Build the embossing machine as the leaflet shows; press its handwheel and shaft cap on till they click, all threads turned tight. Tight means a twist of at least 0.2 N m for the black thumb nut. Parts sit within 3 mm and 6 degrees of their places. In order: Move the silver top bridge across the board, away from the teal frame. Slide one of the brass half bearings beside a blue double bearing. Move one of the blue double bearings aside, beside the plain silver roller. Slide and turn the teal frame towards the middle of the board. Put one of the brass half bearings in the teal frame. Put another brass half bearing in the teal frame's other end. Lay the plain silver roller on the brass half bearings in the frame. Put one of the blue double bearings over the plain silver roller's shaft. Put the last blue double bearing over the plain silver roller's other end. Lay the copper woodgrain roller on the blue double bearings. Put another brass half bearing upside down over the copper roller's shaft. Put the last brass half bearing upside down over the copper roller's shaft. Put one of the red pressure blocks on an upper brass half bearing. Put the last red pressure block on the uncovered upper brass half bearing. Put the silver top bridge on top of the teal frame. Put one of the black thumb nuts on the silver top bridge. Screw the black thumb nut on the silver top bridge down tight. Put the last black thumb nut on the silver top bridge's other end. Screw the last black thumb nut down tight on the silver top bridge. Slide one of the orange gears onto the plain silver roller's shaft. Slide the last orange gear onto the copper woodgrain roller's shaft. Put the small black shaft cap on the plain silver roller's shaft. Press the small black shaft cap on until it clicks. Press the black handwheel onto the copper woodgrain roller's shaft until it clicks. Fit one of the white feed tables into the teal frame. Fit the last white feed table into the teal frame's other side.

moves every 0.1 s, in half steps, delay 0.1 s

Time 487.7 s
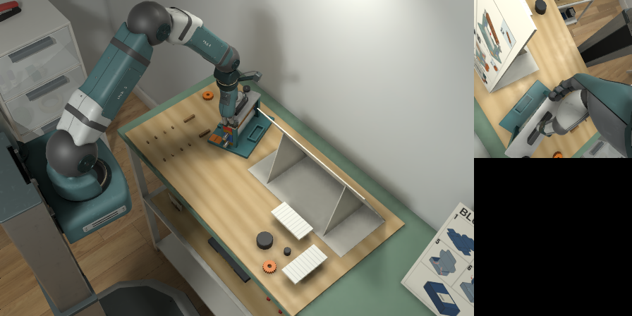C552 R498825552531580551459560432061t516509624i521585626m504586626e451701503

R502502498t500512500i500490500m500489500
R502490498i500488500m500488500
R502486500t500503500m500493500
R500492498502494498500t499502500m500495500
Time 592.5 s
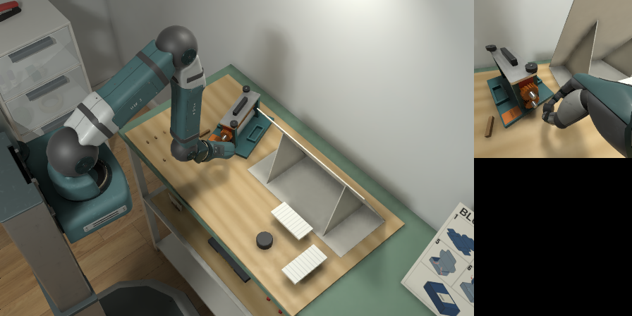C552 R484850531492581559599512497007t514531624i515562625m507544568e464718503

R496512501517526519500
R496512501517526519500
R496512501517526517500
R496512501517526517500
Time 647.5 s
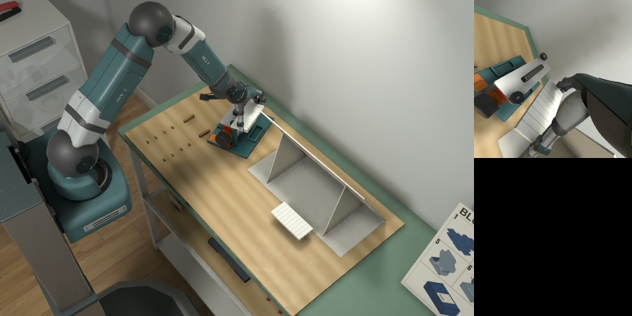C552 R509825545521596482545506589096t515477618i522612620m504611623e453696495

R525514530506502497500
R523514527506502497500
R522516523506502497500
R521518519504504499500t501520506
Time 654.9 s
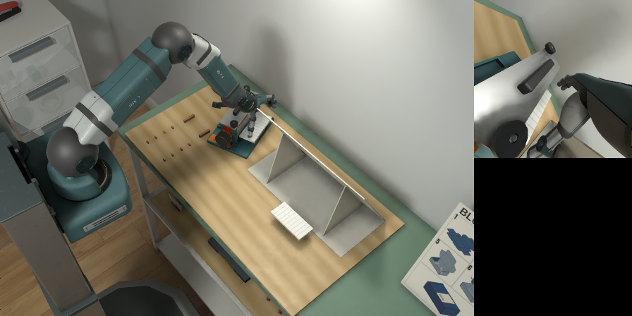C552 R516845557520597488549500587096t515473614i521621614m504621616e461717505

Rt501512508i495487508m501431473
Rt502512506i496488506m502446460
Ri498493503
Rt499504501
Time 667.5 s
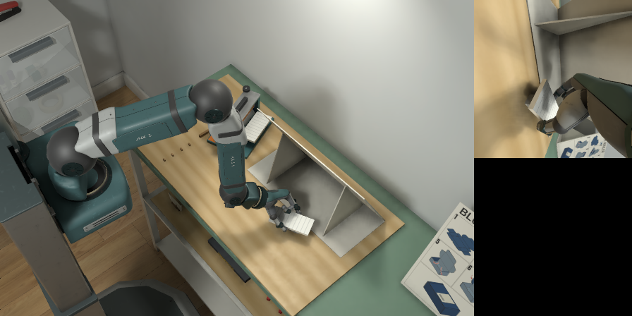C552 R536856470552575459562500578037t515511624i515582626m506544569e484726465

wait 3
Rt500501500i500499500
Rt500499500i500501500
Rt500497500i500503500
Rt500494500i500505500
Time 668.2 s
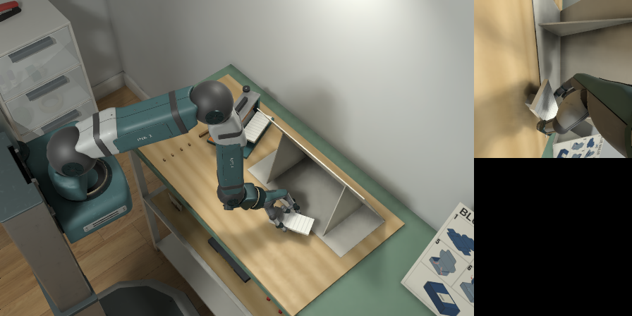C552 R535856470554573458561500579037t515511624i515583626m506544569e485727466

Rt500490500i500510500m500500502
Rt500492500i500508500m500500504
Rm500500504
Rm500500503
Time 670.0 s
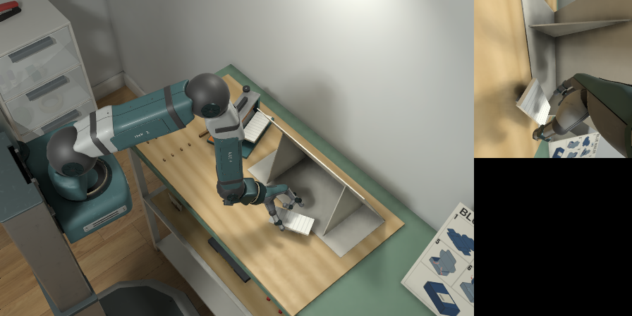C552 R536850470554573458561500579064t515494624i516601623m505545582e483721465

Rt500474484i505524486m499578520
Rt499485488i503514490m500556500
Rt501494493m500526493
Rt501498497m500511495
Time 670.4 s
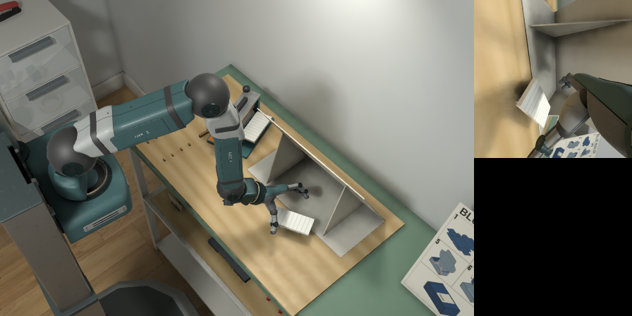C552 R536850470554573458561500579096t514465608i521629608m504623612e483721465

Rm500506497
R500486500502502500500t500504504i500495504m500497503
R502460500509508503500
R502440498515514506500t500504504i500496504
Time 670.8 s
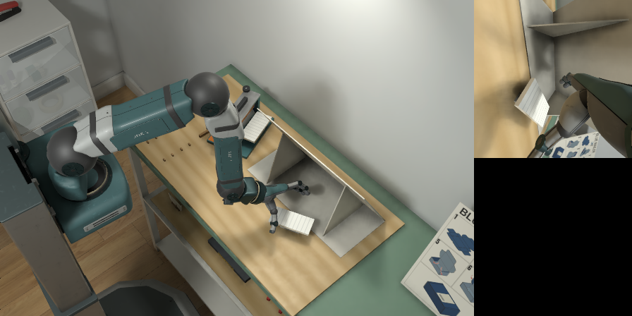C552 R535848470553574459562499578096t515466609i521627609m504627611e483720465

R502436498520518509500t500501500i500501500m500500499
R504446497524520508500t500501500i501500500m501500500
R504462497526522508500t500500501i500499500m500501500
R503478495526524510500t500501500i500498501m500499501
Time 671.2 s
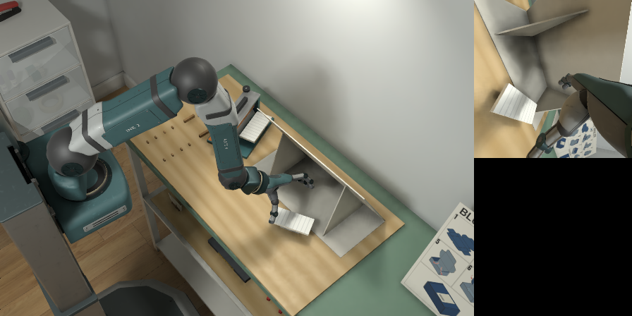C552 R536836470544582464572491569096t515468610i521625611m504625612e477708463

R503490495526524510500
R503496495526524510500i500499502
R501500496526524510500i500499501
R504498497526526510500
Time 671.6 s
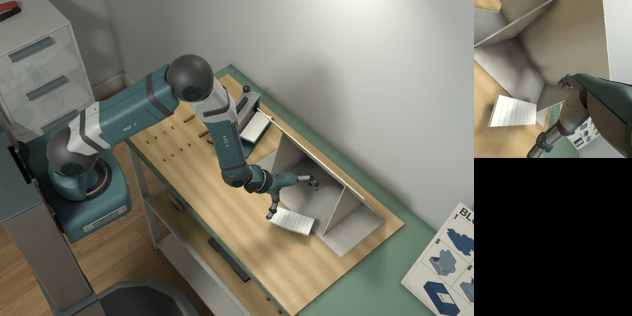C552 R536835469532591474584485552096t515469610i521624612m504625613e475704462

R503498495526526510500
R503498495526526508500
R501498496526526508500
R501498496524526508500
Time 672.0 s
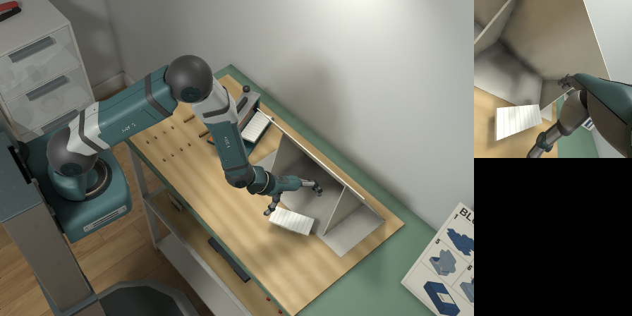C552 R536835469522597487593483532096t515469610i521623612m504625613e475703460

R501500496524526508500
R501500496524526508500
R501500496526526508500
R501500496524528508500
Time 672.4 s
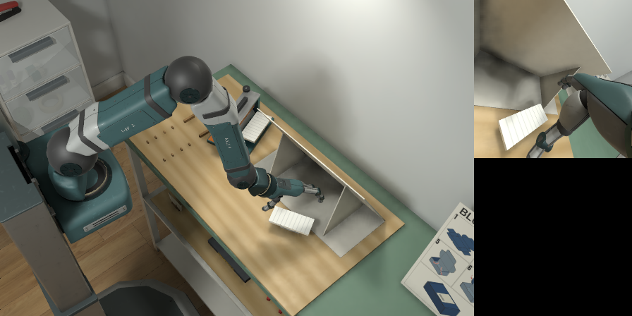C552 R536835469515599501598485511096t515469610i521623612m504625613e475703459

R501500494524528508500
R501504494523528506500
R501510496523528506500
R499524496523526506500
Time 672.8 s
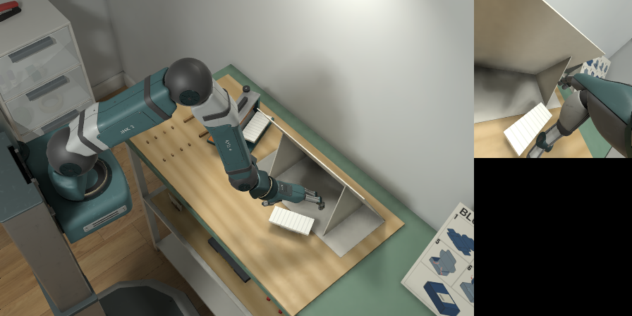C552 R536835468512598516599490488096t515469610i521623612m504625613e475703457

R501540496521526507500
R499554496519524507500
R499558496517520505500
R499546496511514502500
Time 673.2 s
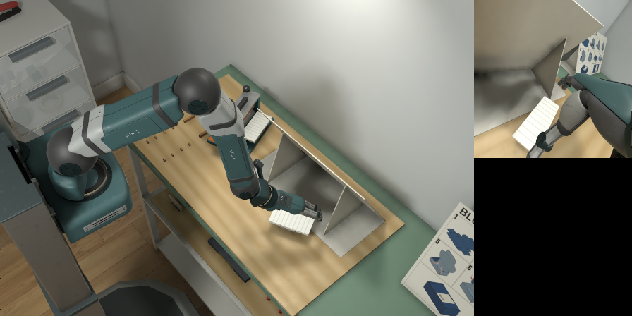C552 R536844468511595529595498469096t515469610i521623612m504625613e479709457

R500524498504506501500
hold
hold
hold
hold
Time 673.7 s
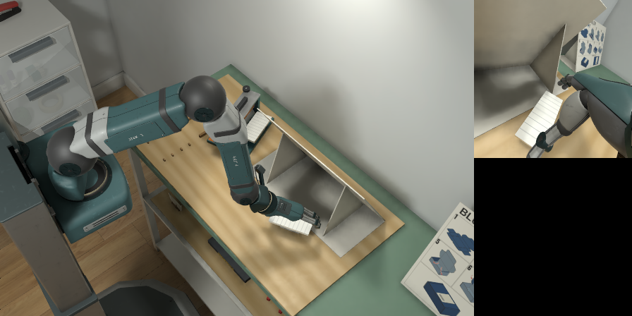C552 R536849468512594532594500465096t515469610i521623612m504625613e481715457

R500510502504504497500t500500501
R499522504508508497500t500501501i500499500
R499530506508508497500
R501532506506506497500t500499500i500502499m500501500
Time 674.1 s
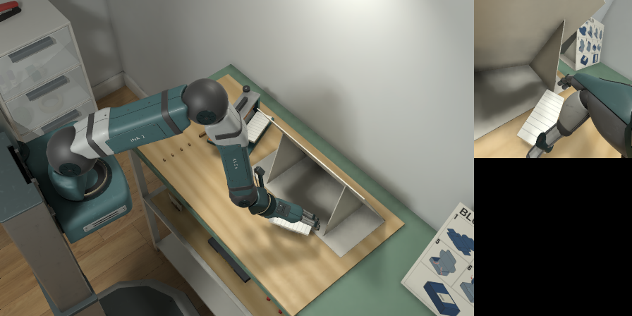C552 R536851469514593535593500462096t515470611i521622612m504625613e482717457

R501528504t500500501i500500501m500499500
R501520504502502500500m500499500
R500512502t500501501i500498501m500499501
Rt500499500i500501499m500500501
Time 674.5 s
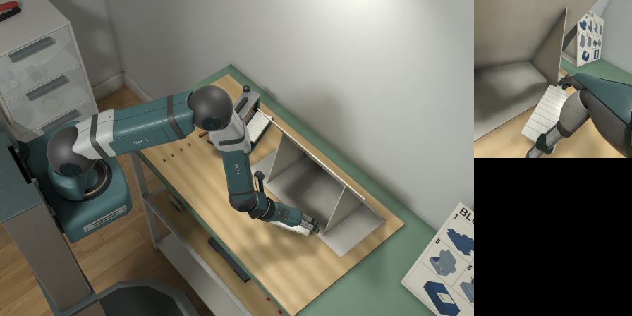C552 R536857470516592537592500460096t515470612i521623613m504624613e484723458

R500500500t500499500
Rt500503502i500497503m500496504
Rt500505503m500495504
Ri500495504m500495504
Ri500494504m500494504
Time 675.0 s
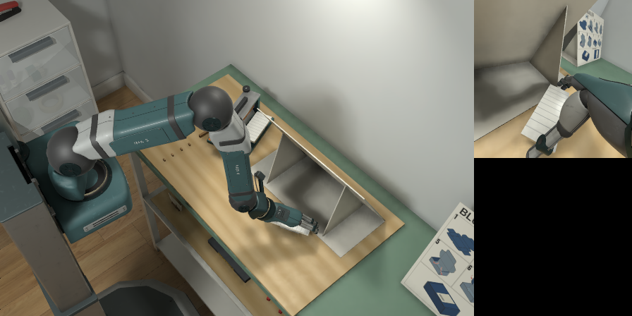C552 R536857470516592537592500460096t515472614i521621615m504621616e485723458

Rt500502501i500494504m500495504
Rt500502501i500495503m500494503
Rt500503502i500499500m500494503
Rt500504502i500501499m500494503
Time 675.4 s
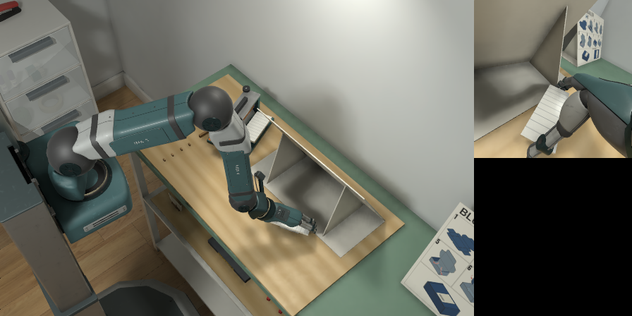C552 R536857470516592537592500460096t515476616i521615619m504615621e485723458

Rt500502501i500497501m500499500
Rt500502500i500496502
Rt499501500
Rm500498500
Ri500497501
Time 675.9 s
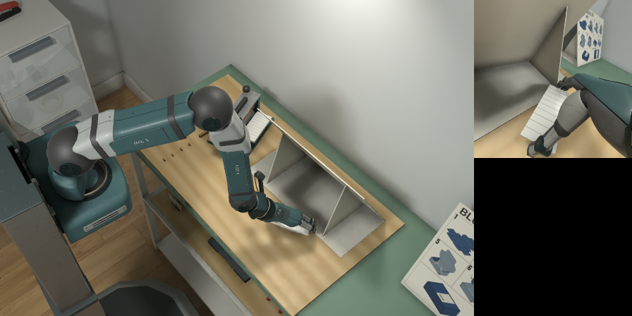C552 R536857470516592537592500460096t516478617i521614619m504614621e485723458

hold
hold
R500500502490490504500
R502500502481478507500
R503500504477472508500
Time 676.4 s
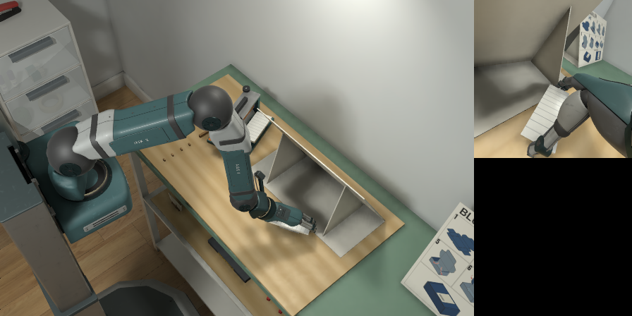C552 R536857470513593533594500465096t515478617i521614619m504614621e485723458

R503500504477472506500
R501500504476472504500
R500500502478470504500
R500500502478470504500
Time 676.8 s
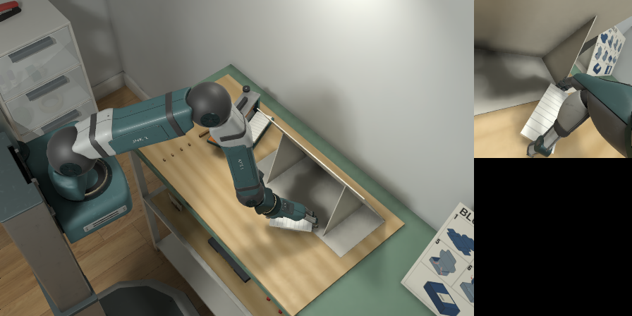C552 R536857470503598519599500485096t516478617i521614619m504614621e484721459

R500500502478470502500
R501502504480470499500
R499502504480470499500
R498502502479470497500
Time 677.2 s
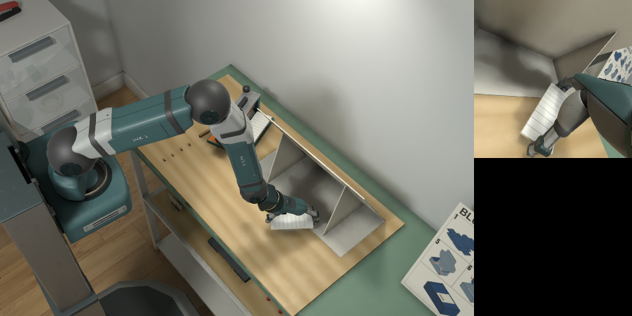C552 R536857470500600503600500507096t516478617i521614619m504614621e483720460

R498500502481472497500
R498500502488482498500
hold
R500502500
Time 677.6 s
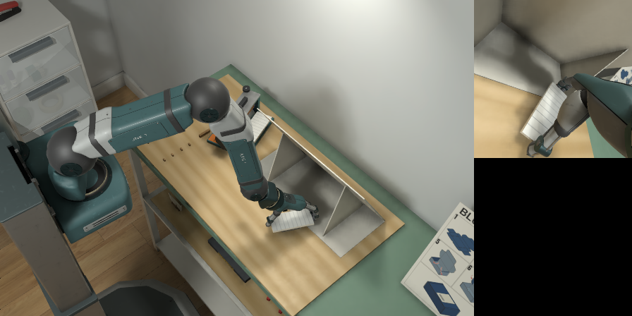C552 R536857470502600492597500523096t516478617i521615619m504614621e483720461

Rt498500500m500497501
Rt496500500i500497502m500498501
Rt499500500i500499500m500499500
Rt498500499i500501499m500501499
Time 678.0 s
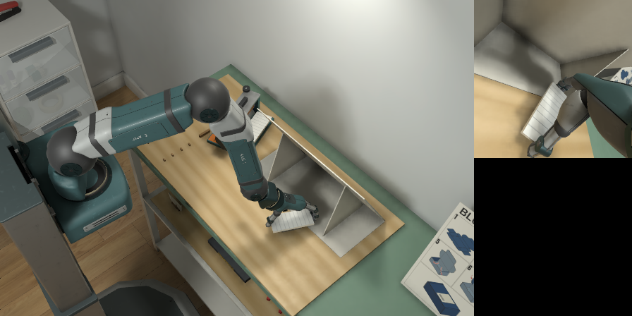C552 R536857470502600492597500522096t514477617i521615619m504614621e483720461

Rt502497498i500503497m500503497
Rt500495498i500505497m500505497
Rt502496498
Rt501499499m500505497
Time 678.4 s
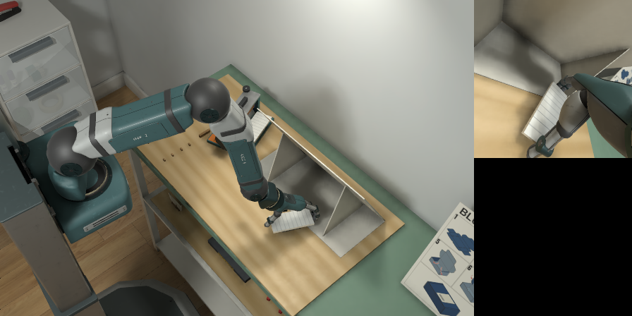C552 R536857470502600492597500522096t515473615i521619616m504618618e483720461

Rt500500499
Rm500502498
hold
Ri500501499
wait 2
R498500502
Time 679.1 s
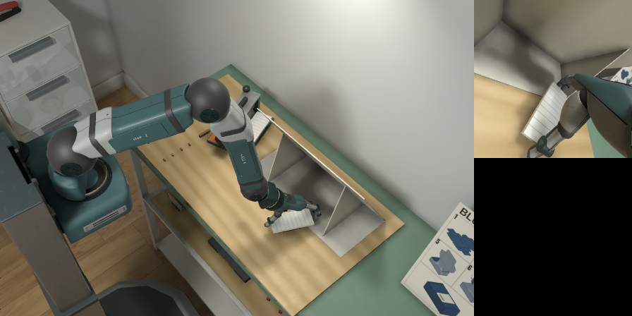C552 R536857470502600492597500522096t514473614i521621614m504622616e483720461

hold
R499500504
R499500504t501503502i500495503m500495503
Rt501505504m500495504
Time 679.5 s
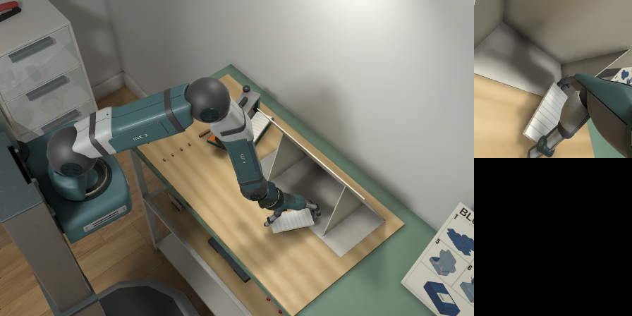C552 R536857470502600492597500523096t514473614i521621614m504622616e483720461

R500500500500500500500t501504503i500496503m500495503
Ri500497503m500495504
Rt500499499i500497502m500495503
R500500500t500497497i500501499m500495503
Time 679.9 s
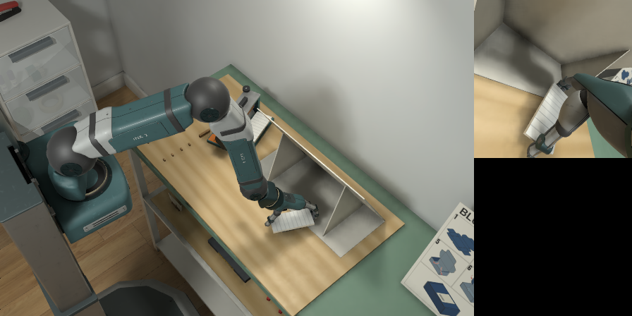C552 R536857471502600492597500523096t515477617i521617618m504615621e483720461

Rt500507502i500494502m500498500
Rt500516506i500488504m500495500
Rt501524508i500483506m500492501
Rm500491501
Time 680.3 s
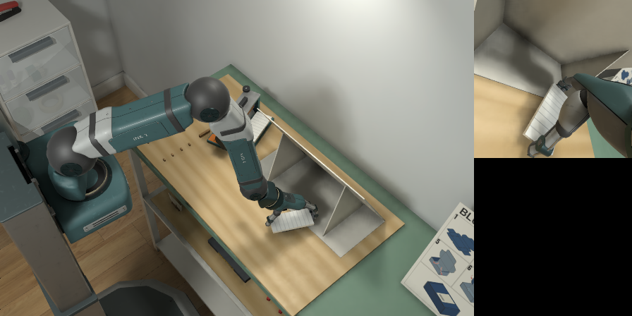C552 R536857471502600492597500523096t515478617i521614619m504613621e483720461

Rt501522506i499484505m500490502
Rt500522506m500490502
hold
R500500500
R498486500
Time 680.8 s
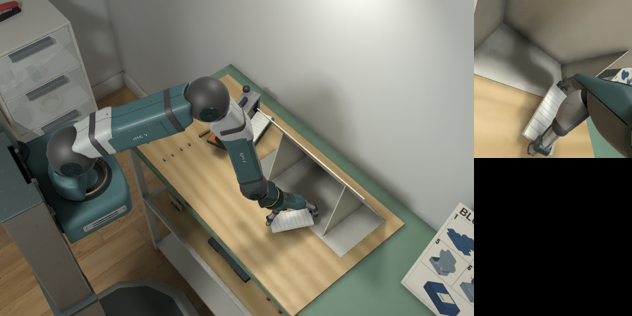C552 R536857471502600492597500523096t516479618i521613619m504613621e483720461

R496470501
R490450504
R483434509500498500500t499520505i500484505m500489502
R472418515500496500500
